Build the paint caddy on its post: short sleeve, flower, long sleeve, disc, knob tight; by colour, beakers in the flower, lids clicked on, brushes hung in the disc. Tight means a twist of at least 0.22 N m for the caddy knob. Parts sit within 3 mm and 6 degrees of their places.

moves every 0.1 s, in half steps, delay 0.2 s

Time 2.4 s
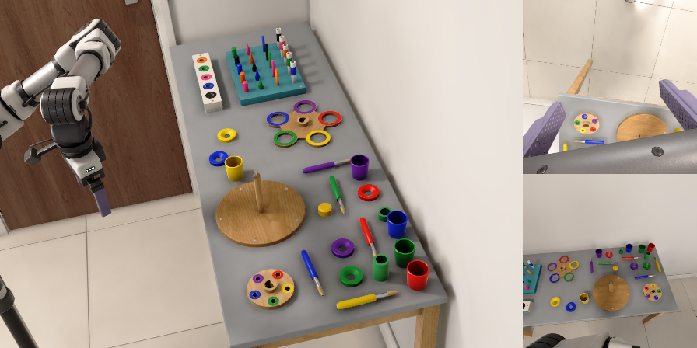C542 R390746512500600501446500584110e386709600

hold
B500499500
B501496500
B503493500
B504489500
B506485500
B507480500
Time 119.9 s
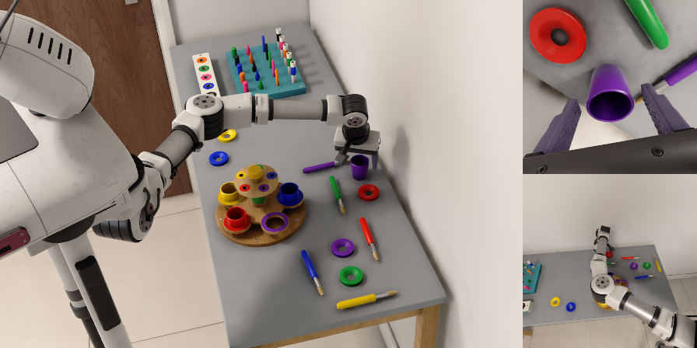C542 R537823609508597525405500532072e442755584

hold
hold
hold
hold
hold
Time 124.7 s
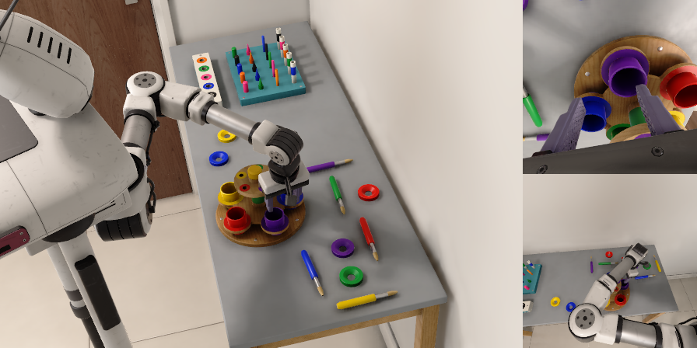C542 R484810563491597523407500462061e409741592

R579496525490536497500
R575502529488536498500
R572506533488536498500
R568508536490536499500
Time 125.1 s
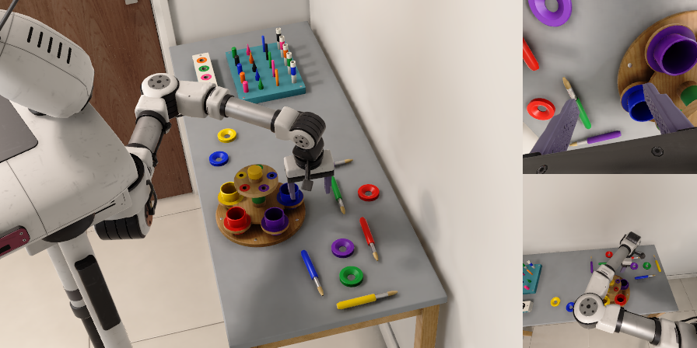C542 R503807568498599516401500489076e418742591

R568506536490536501500
R568504536492536501500
R567510538492536501500
R565516540492536501500
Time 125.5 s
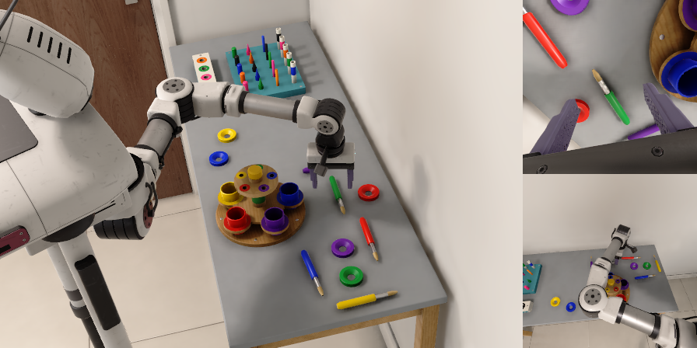C542 R518808575501600508401499515076e427745590

R564526546492536503500
R566534548493536503500
R562544547498534502500
R554548544500530500500
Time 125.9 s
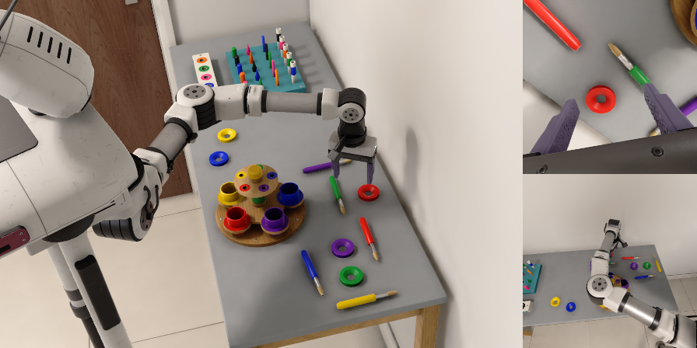C542 R531812584500600501408500540076e438748586

R532546529502518498500
R512542512
R502526502
R500510500500500500500
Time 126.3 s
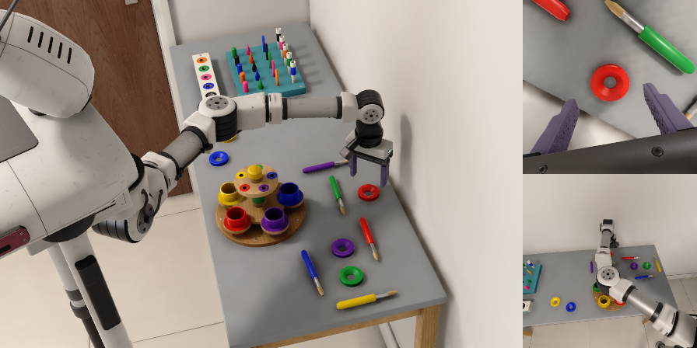C542 R540821591500600500416500555076e450753580

hold
hold
R500512500
R500524500
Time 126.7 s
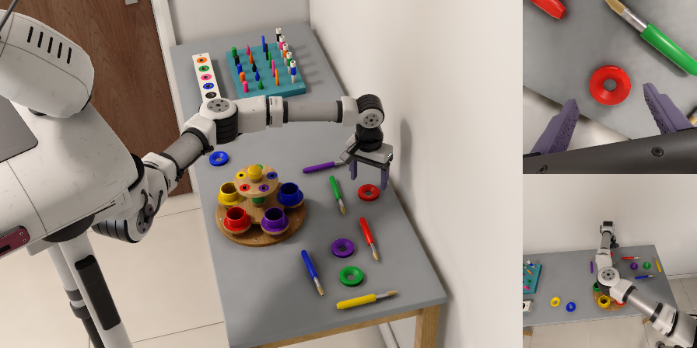C542 R540823591500600500416500555076e451755580

R498536498
R498536500500502500500
R498532500
R500524500
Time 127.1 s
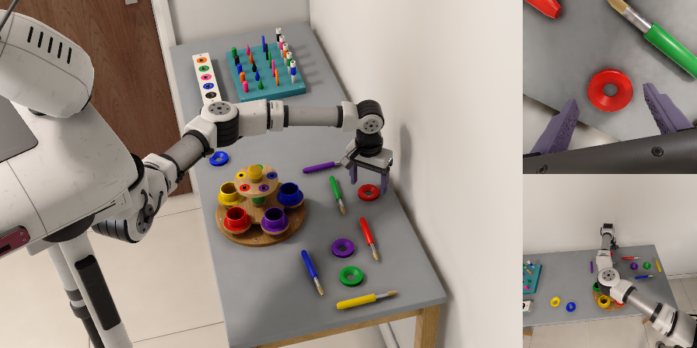C542 R540828591500600500416500555076e451757580

R500514500
hold
R500500500
R500500500500500500471
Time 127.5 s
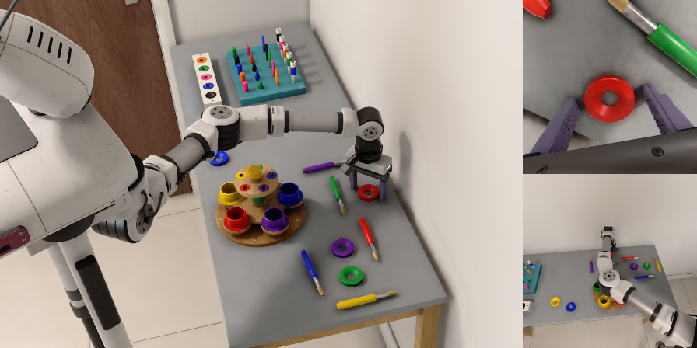C542 R540833591500600500417500556076e451760579

hold
hold
hold
hold
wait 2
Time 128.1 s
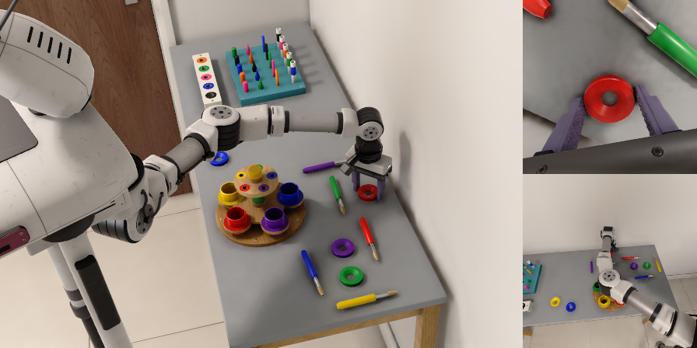C542 R540833591500600500417500556056e451760579

hold
R499482496
R493464489
R475452466e465482521
R454456439
R433456418
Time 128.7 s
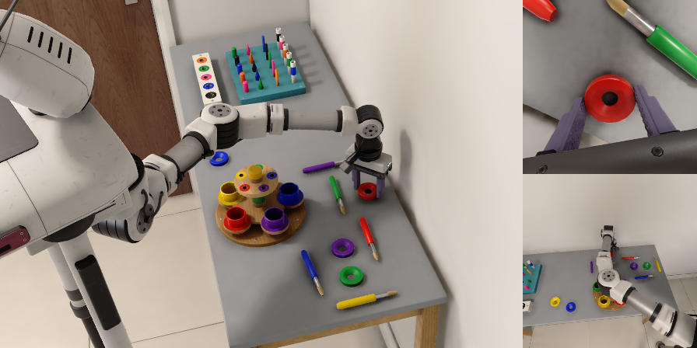C542 R540831590500600500417500556056e450758580

R418454408
R403456413
R392460422
R387464427
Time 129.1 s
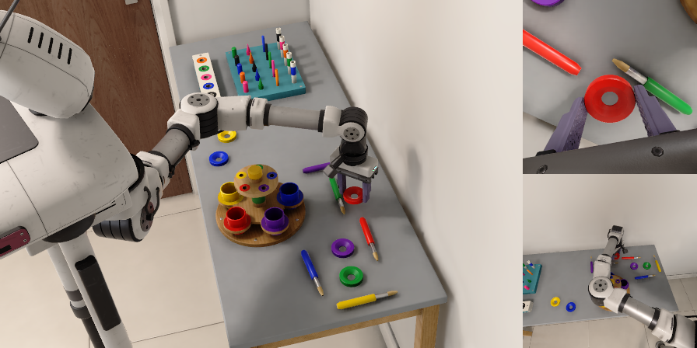C542 R527820575500600501417500556056e437754586

R385470425e411488518
R383474425498498502500e415490512
R383476427e416492508
R376480446
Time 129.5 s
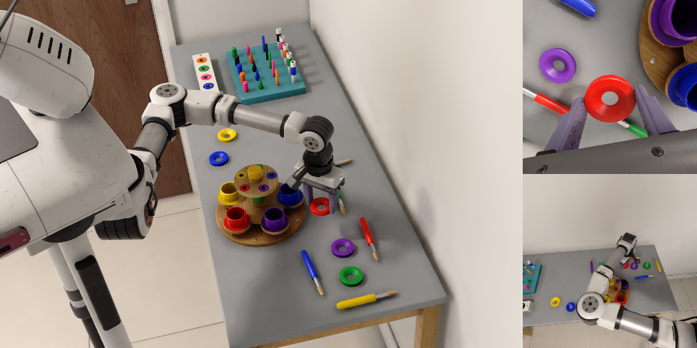C542 R505813560500600501417500556056e419749591

R369486471
R364494505
R369500528
R381504542500500500500
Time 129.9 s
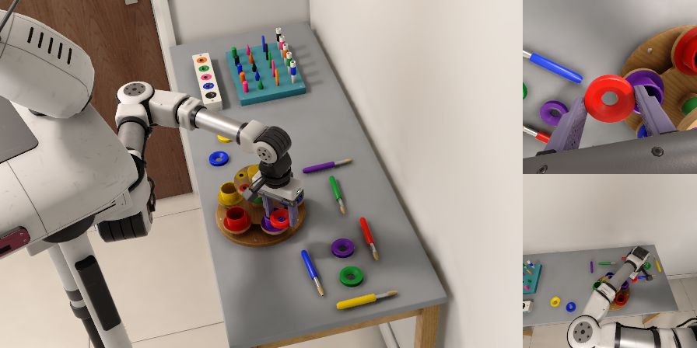C542 R480809549500600501416500555056e399747592

R400506548e364506448
R436506550e413506459
R475510545
R505516537
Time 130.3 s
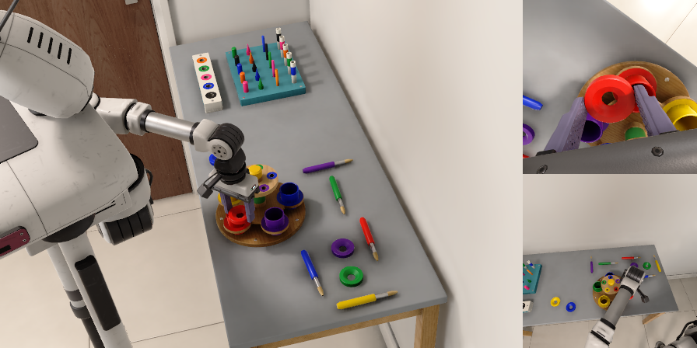C542 R455809556501600500417500555056e368747583

R514522526
R512516516
hold
hold
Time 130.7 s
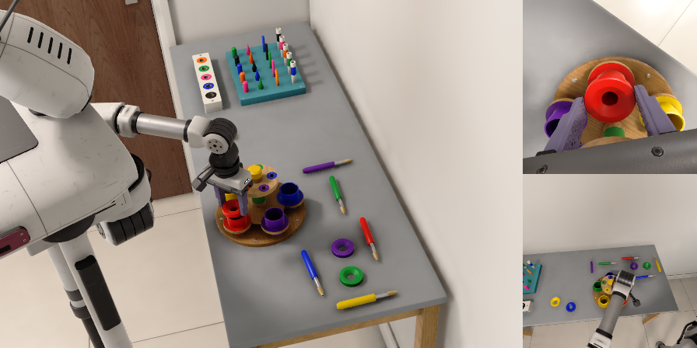C542 R453812564500600500417500555056e364748582

hold
R500510498
R498518498
R498522498
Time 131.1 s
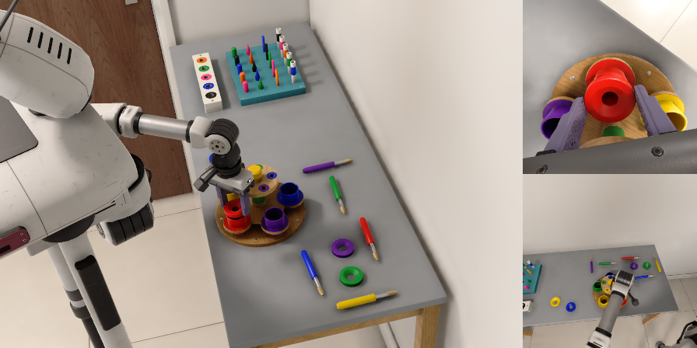C542 R454813565500600500417500555056e365749582

R500520500502500500510
R500512500
R500508500
hold
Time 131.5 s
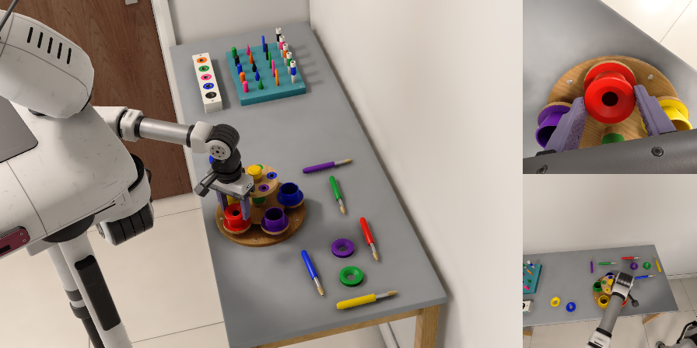C542 R454817565500600501416499555056e365750582

hold
hold
hold
hold
R500492500
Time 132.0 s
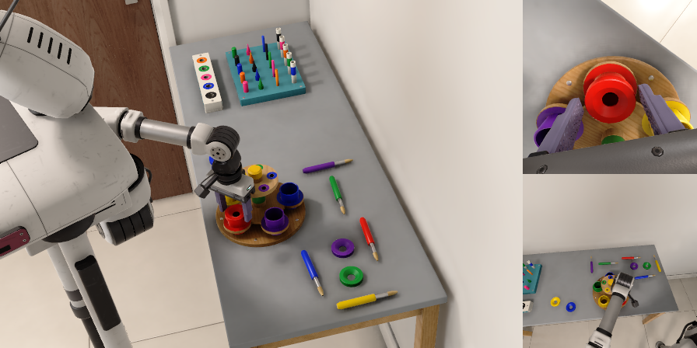C542 R454818565500600501417499555066e365750582

R500486500
R500482500
R500486498
R500490500
R500496500
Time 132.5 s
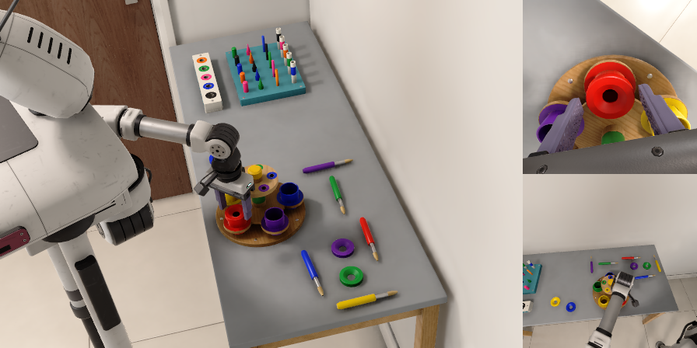C542 R454815565500600501417499555066e365749582

hold
R500502500500500500469
hold
R500500500
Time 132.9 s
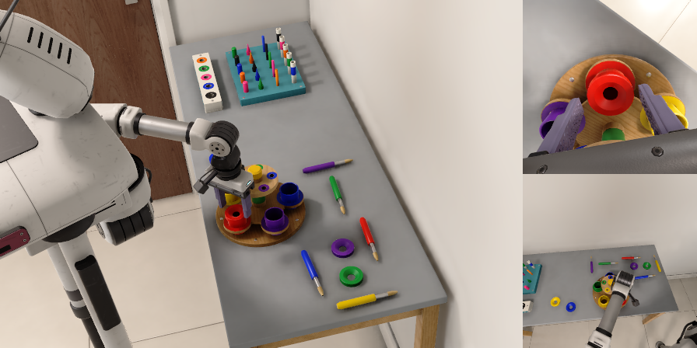C542 R454814565500600501417499555066e365748582

hold
hold
hold
R500502500
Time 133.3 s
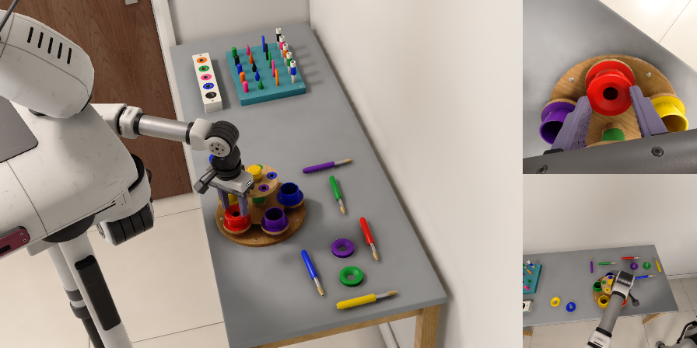C542 R454814565500600501417499555039e365748582

R500508500
R500516500
R500520500
R500520500
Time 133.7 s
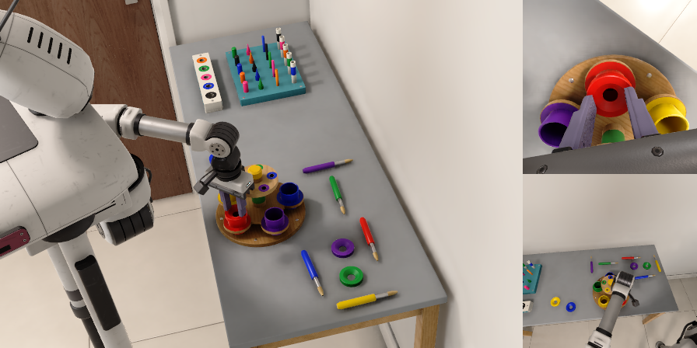C542 R454815565500600501417499555035e365749582

R500526500
R502532500
hold
R500534500
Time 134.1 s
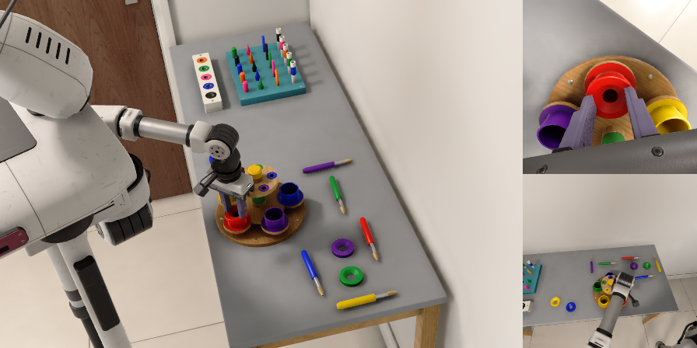C542 R454816564500600501417499555035e365749582

hold
hold
R500514500
R500492502e496504497
R499456504498492500500e496486499
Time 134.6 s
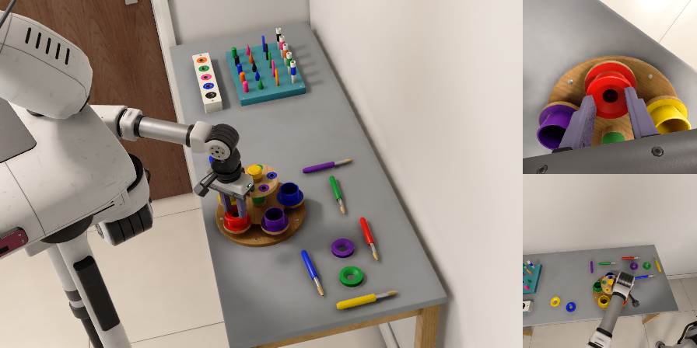C542 R454816564500600502417499555035e365749582

R497418506500482500500
R492398517500462500500
R487398533500446500500
R482410554498436500500
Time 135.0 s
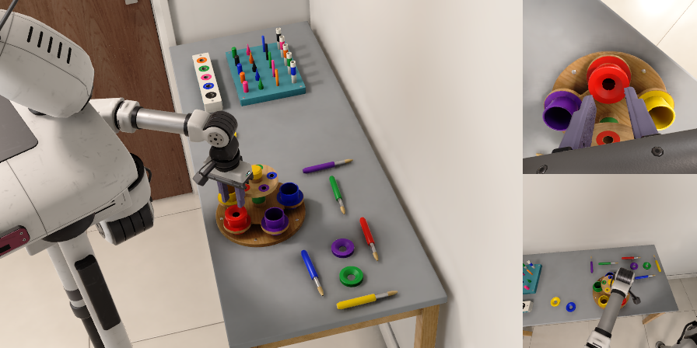C542 R453805565500600501412499548035e364746582

R478430570500434500540
R476456581500432500540
R477476588500432500540
R479492588498432500540
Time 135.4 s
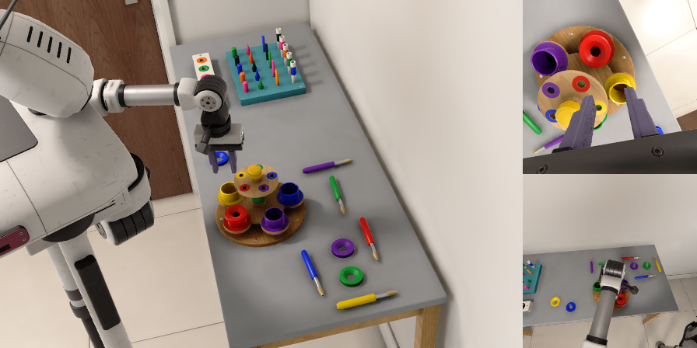C542 R450790575500600501401500511035e360736578

R484504587500434500532
R486512587500434500500
R488518585500434500500
R490520583500434500500
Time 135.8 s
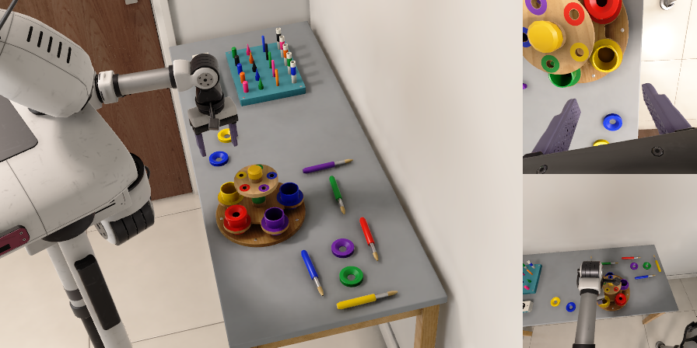C542 R446787595500600500409500458076e357733576

R490522581502434500500
R490520581502434500500
R488518583500434500500
R486520583500434500500
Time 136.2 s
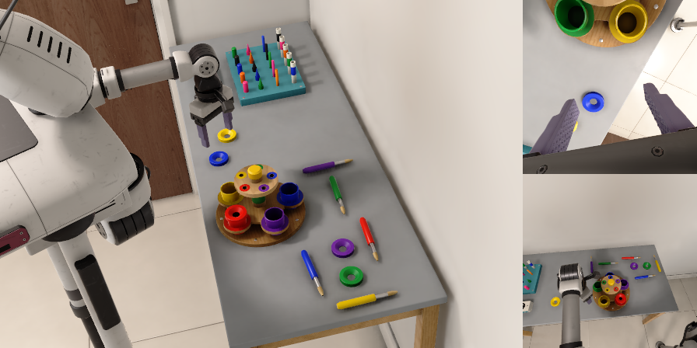C542 R444791612500600500439500421076e359734577

R488522583502436500500
R490526583502436500500
R492532584500434500500
R496542582500434500500
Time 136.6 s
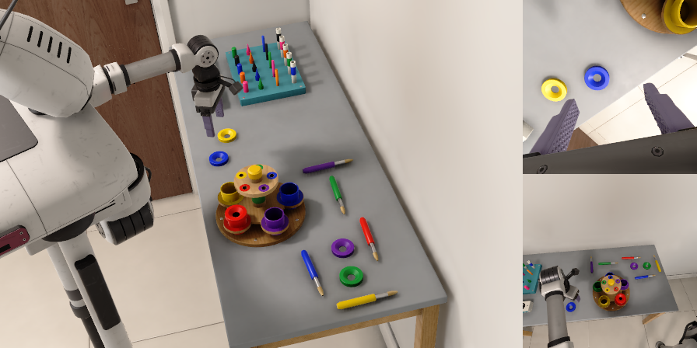C542 R442795629500600500481500402076e364735580

R501550581502434500500
R505558581502434500500
R507564582502436500500
R511572576502440500500
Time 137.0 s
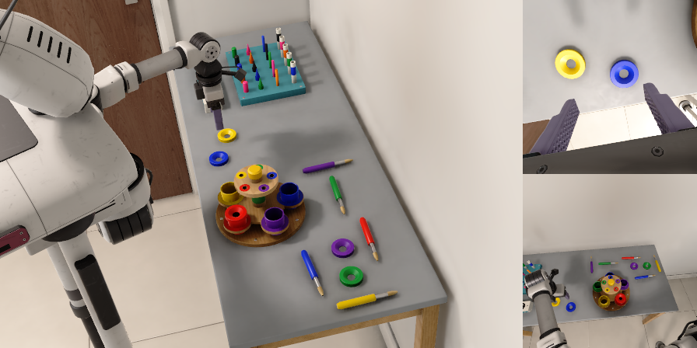C542 R441804646500600500528500404076e372739585

R511572566502446500500
R506564541502466500500
R503548519500486500500
R501528504
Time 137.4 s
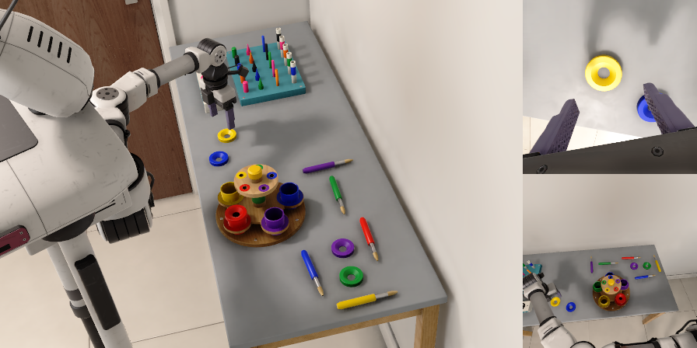C542 R443816659500600500561500421076e386747590

R502510500
hold
hold
R502512502502500498500
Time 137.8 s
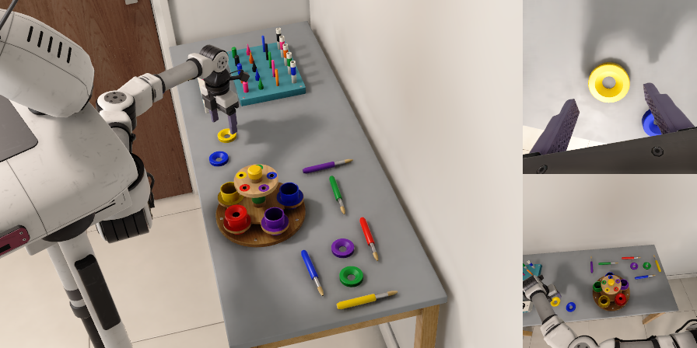C542 R443823662500600500566500425076e389751590

R503526505
R504538503
R504538503
R502532500
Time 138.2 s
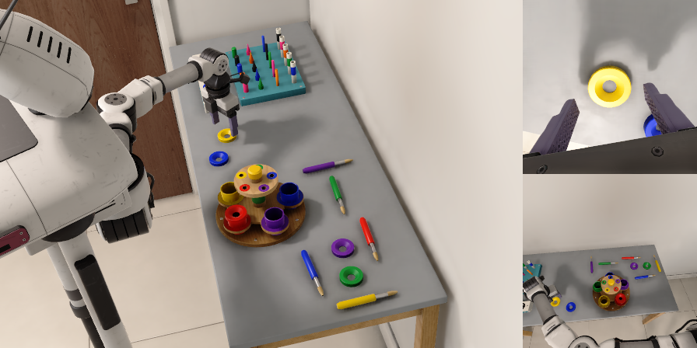C542 R443826662500600500566500425076e389753590

R500524500
R500514500
hold
hold
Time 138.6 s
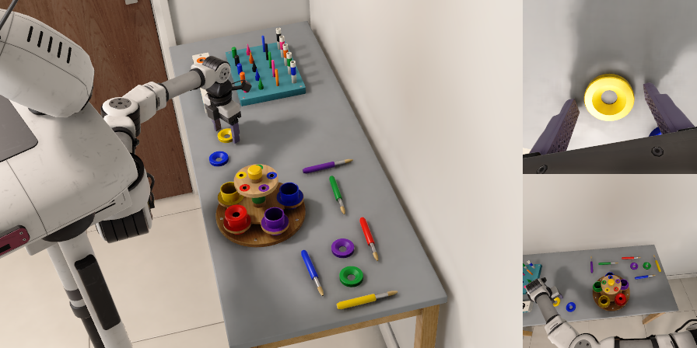C542 R444832662500600500566500425076e391756590

R500500500500500500470
hold
hold
hold
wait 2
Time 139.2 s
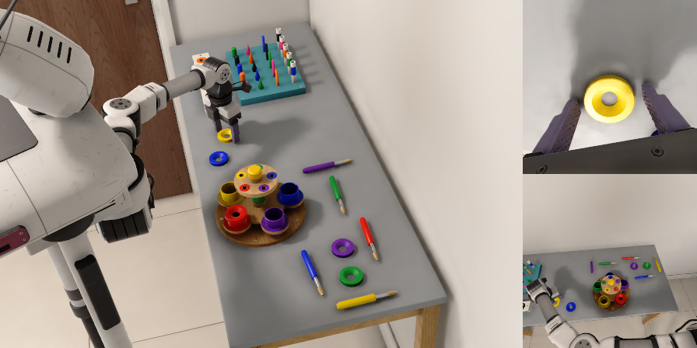C542 R444832662500600501566500425065e391756590

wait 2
R498480498500498500500
R498462488500490500500
R496448459500472500500
R496450429500452500500
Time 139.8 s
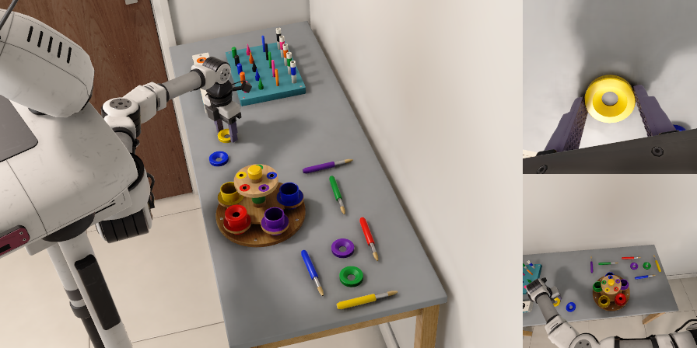C542 R444831662500600500567500425055e390756590

R492452412500438500500e420466479
R493458408498432500500
R493462410496430499500
R494464412498430498500
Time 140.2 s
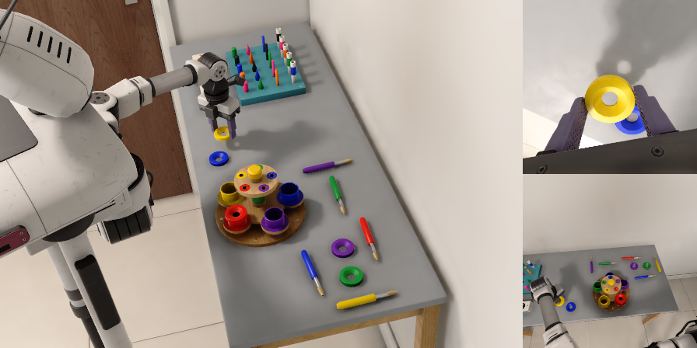C542 R443821650500600502585501448055e378748587

R494470412498430498500
R494474412498430500500
R496474415498428500500
R496476413498428500500
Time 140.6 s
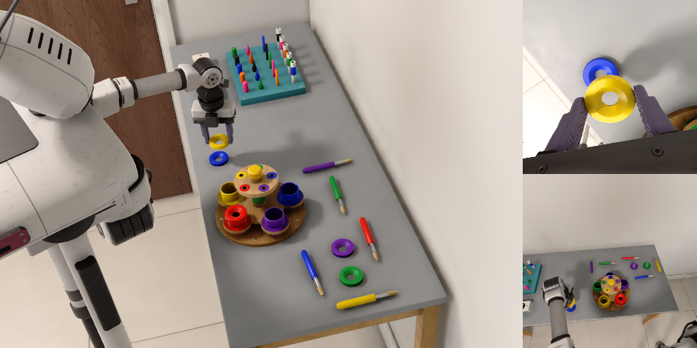C542 R441814632500600502600500494055e366742582

R499478411498430500500e465482477
R501484407498430500500e473484480
R508496400498430500500
R514506399498432500500
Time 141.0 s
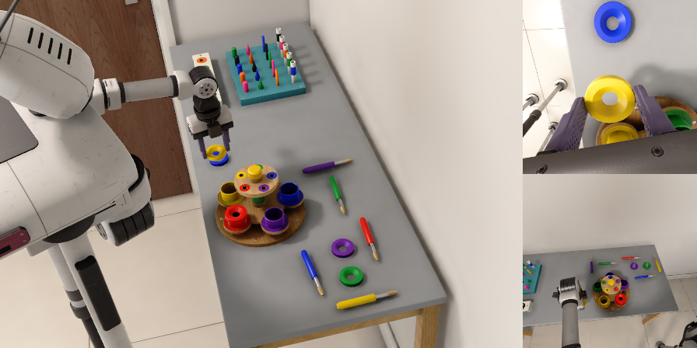C542 R440809614500600501590500543055e358737577

R527512411498446500500
R536514430498462500500
R536518457
R532522476500494500500
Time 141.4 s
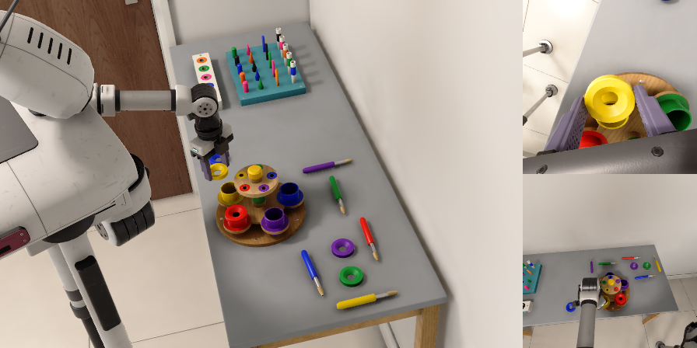C542 R443810595499600501562499578055e356734575

R518516490
hold
hold
R500500500
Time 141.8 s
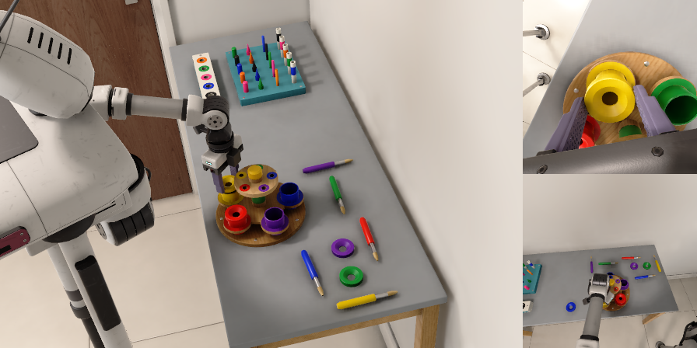C542 R449814588499600501555500583055e361735579

R502502500
R502508500498500500500
R502516500
R502520500
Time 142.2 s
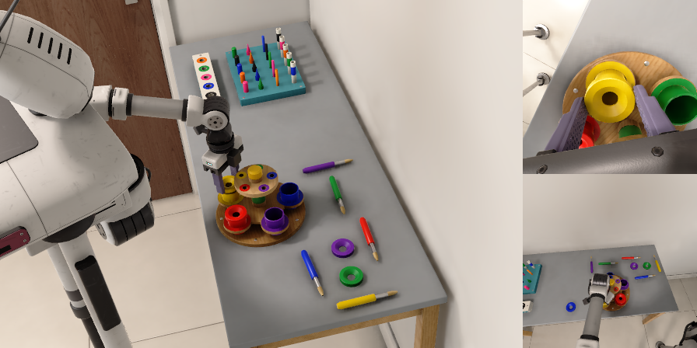C542 R449814588499600501555499583055e361735579

R502518500500500500511
R500510500
hold
hold
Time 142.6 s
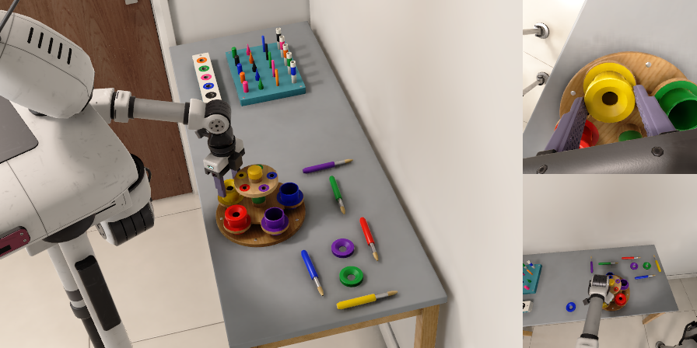C542 R449817588499600500555500583055e362737579

hold
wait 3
R500488500
R500476500500500498469
R500480500
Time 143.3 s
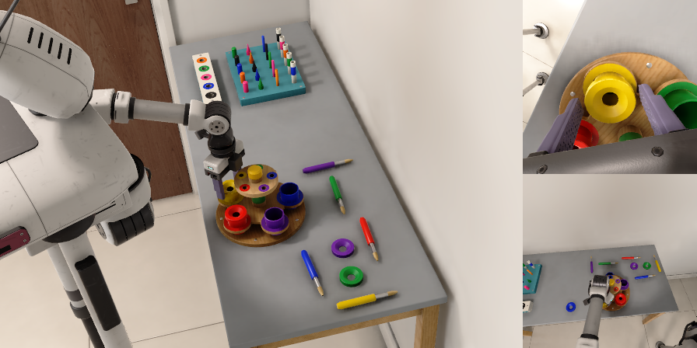C542 R449818588499600500555500583066e362738579

R500492500
hold
hold
hold
